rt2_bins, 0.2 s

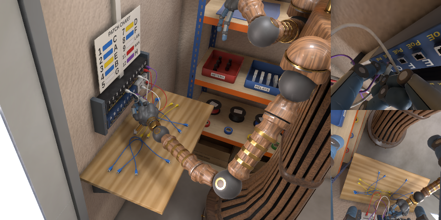R 356 -165 592, -19 15 -97, 43 90 5, 195, tips 0 -110 179, 109 0 179, 0 109 179, -109 0 179. L 779 84 212, 74 -67 -2, 67 74 -4, 0, tips 0 -21 146, 12 -1 181, 0 24 105, -14 -1 182. Base. Camera 266 1226 1254, 22 -72 -66, -94 -34 5

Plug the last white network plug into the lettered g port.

0 128 128 128 128 128 128 0 128 128 128 128 128 128 128 128 128 128 128 128 129 128 129 127 136 128 255 128 128 128 128 128 128 128 128 128 128 128 128 128 128 128
